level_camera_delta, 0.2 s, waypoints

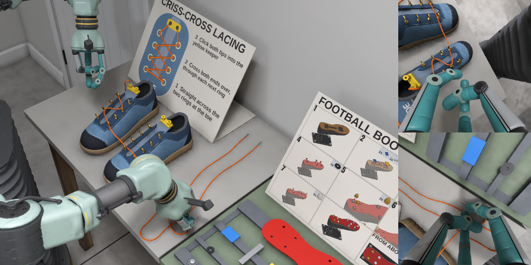R -22 965 707, 33 91 26, -71 42 -57, 15, tips 0 24 115, 10 6 146, -10 6 146. L -303 841 1062, -2 88 -48, -72 -34 -60, 21, tips 0 -28 101, 12 -7 146, -12 -7 146. Base. Camera 1000, 0 70 72, 100 0 0

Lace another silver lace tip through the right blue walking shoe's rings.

R507519507500503500499t500500499i501500500m500500500 L500500500500500500499t500500501i501500500m500500500 B500500500
